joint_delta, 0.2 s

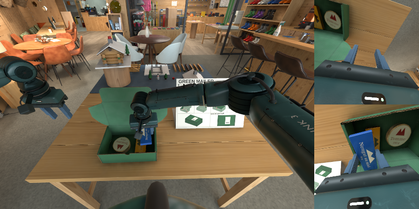R joints 91 2 -109 80 84 -70 74, 479 55 127, 17 0 -98, -11 99 -2, 49. L joints 104 71 -102 101 91 -83 32, 467 385 247, 14 0 -99, -3 100 0, 50. Torso joints 450. Base. Head 0 39. Camera 115 0 589, 78 0 -63, 0 -100 0

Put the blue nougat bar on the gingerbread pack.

R461435487407490516524492 L500499500500501500500500 B500500500 E500500
